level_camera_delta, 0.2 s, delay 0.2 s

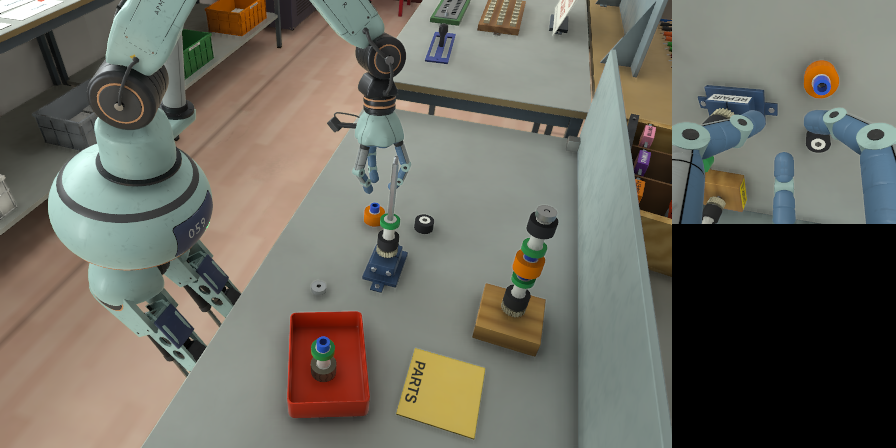R 91 615 852, 4 99 -16, 74 8 67, 38, tips 0 -26 147, 24 14 146, -24 14 146. Base. Camera 745, 1 65 76, 100 -1 0

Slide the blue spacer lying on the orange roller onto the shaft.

R500542533519500504491t500504499i496498499m505497499
